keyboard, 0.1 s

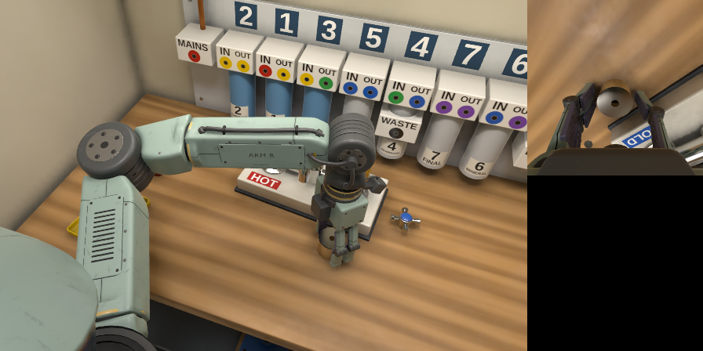R 134 661 466, 1 100 0, -40 0 92, 65. Camera 689, 1 72 69, 100 -1 0

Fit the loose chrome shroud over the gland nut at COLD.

> x38
